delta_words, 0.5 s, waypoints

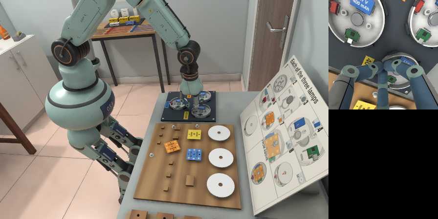R 42 583 743, -1 100 0, 97 1 -23, 2, tips 0 -8 145, 9 4 145, -9 4 146. Base. Camera 617, -9 61 79, 99 14 0

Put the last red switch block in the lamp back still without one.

R down 4 tipaway 0 close 2t500509495i486493491m515493491 B500500500
